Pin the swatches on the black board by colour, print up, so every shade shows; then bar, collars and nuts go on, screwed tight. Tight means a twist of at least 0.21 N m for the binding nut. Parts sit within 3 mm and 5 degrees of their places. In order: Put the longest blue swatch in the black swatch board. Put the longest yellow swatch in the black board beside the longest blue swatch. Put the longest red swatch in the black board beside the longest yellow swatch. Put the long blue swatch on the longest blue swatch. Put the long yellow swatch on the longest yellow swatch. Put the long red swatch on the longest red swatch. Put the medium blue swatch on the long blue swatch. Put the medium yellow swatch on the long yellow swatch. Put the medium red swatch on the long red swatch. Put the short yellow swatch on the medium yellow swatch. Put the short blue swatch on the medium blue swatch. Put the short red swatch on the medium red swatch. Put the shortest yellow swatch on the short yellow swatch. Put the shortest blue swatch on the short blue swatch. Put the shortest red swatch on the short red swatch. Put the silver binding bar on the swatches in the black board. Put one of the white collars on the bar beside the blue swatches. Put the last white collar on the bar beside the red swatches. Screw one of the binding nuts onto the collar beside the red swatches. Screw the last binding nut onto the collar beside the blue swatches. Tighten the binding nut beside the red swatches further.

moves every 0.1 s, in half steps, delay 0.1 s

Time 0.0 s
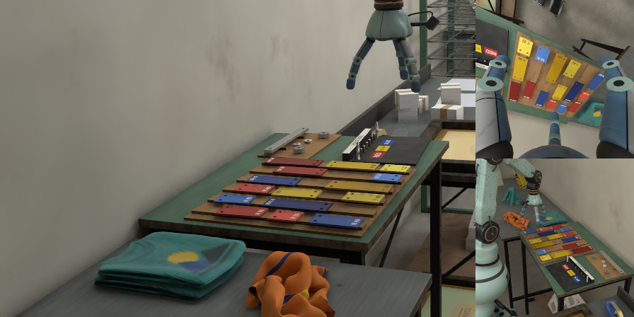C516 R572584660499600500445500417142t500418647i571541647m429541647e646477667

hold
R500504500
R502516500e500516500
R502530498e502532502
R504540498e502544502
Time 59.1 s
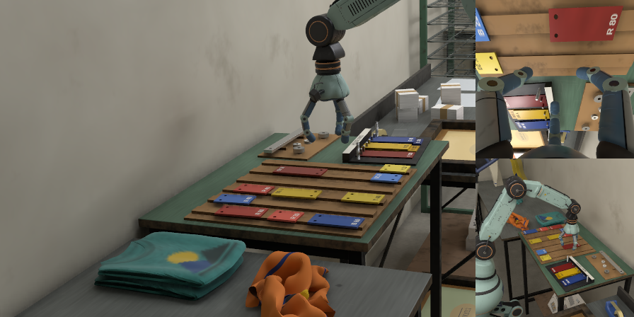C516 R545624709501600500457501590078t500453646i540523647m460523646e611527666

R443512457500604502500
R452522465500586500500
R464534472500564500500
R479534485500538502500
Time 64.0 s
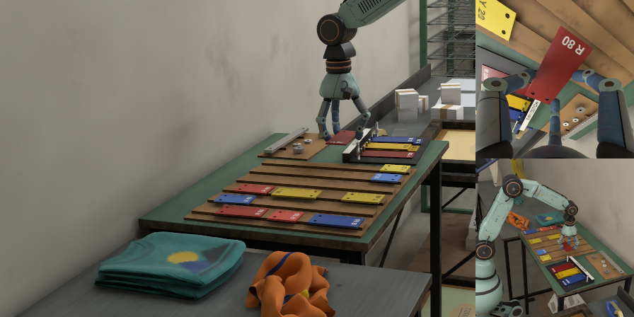C516 R554624712500600500406500534064t500458647i533520646m467520646e616524665

R552500531500388500500
R554502531502388500500
R552508531502392500500
R548516529500396500500
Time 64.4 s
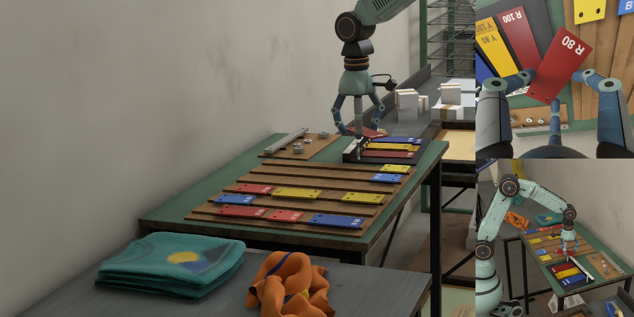C516 R565624719499600500412500452064t500458647i533520646m467520646e621522665

R537528522500420500500
R527536516500444500500
R514534507502468498500
R504526502
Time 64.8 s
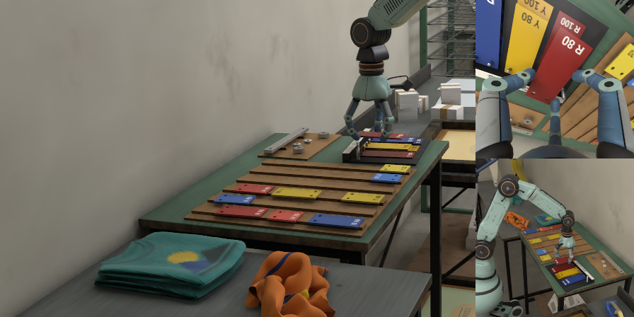C516 R574630724499600500457499410063t500458647i533520646m467520646e622523667

R502514500500498500500
R500506500
hold
R500500500
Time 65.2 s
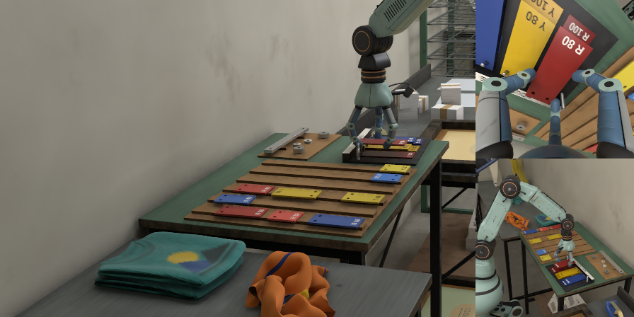C516 R575634725499600500462500408063t500458647i533520646m467520646e621523668

hold
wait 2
R500502498
R498506498
R498510496
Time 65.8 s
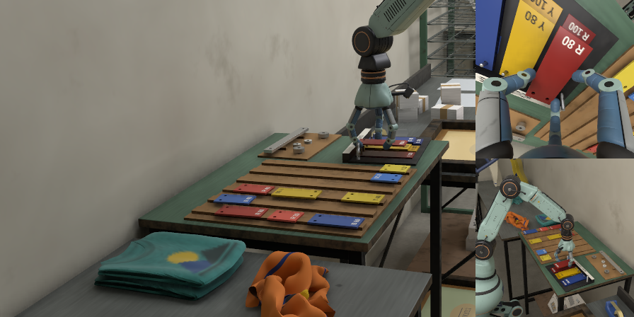C516 R575634725499600501462500408063t500458647i533520646m467520646e621523668

R498510496
R498508498
R500508500i499496500m502496500
R500508500
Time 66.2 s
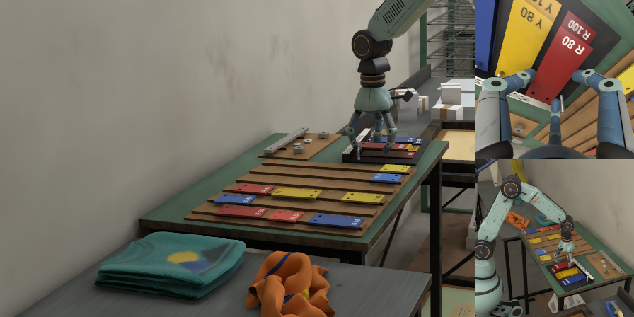C516 R574636724499600501462500408063t500458647i533520646m467520646e620524669

R500508500
R500508500
R500506500
R500504500m501496499
